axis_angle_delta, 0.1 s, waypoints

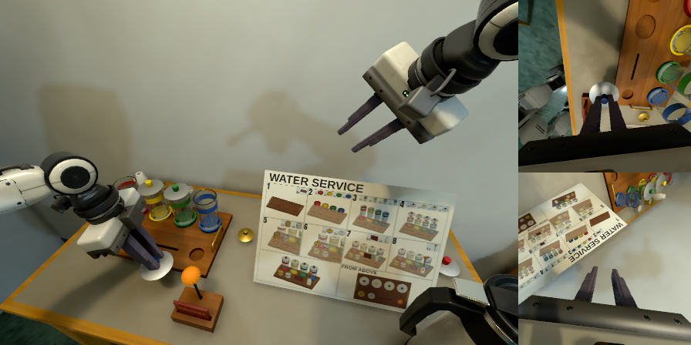R 485 -295 377, 60 4 -80, 71 43 56, 33. L 476 145 125, -6 -23 -97, 97 -22 -1, 16. Base. Head -14 38. Camera 154 -21 588, 77 -19 -61, -24 -97 0

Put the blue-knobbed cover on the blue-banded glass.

right position: -1.5 -2.6 -0.2; rotation: 0.62 0.20 -0.76 5.6
left position: 1.7 -1.4 1.7; rotation: 0.02 -0.04 1.00 3.8; gripper: 0.0
base: 0.0 0.0 0.0
head: 0.3 -0.1
